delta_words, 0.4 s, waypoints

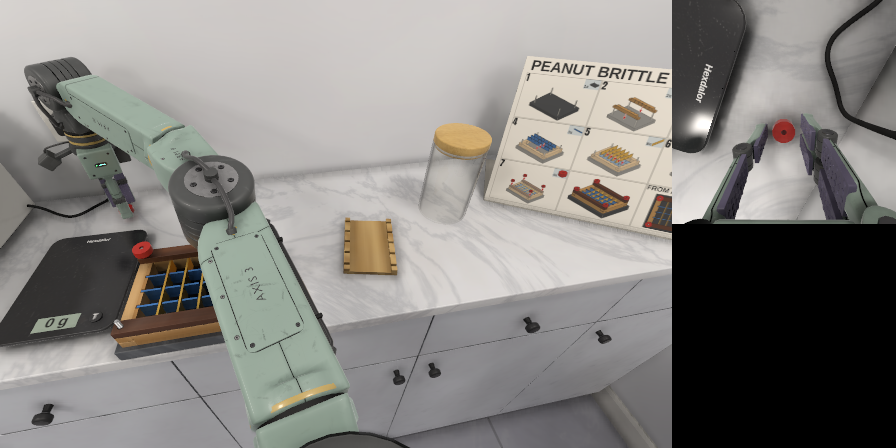R -451 421 519, -8 100 1, -56 -5 83, 40. Base. Head 9 43. Camera 449, 0 68 73, 100 0 0

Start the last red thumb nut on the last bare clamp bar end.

R down 5 tipaway 0 close 40 B500500500
